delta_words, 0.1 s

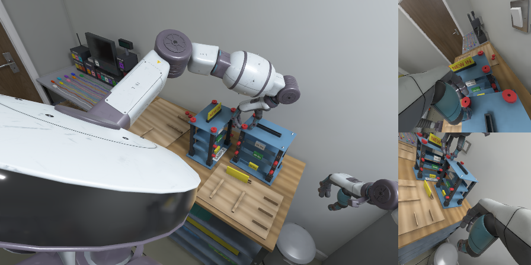R 523 694 415, 0 100 1, -3 -1 100, 31, tips 22 32 153, 33 84 154, 9 83 154. L 246 619 748, 0 100 0, 96 0 -29, 34, tips 21 -31 153, 34 -85 155, 9 -85 155. Base. Camera 890, 3 67 74, 100 -5 0

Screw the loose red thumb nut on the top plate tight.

R right 0 close 1t500500500i500500500m500500500 L right 0 close 2t500498500i500503500m500503499 B500500500
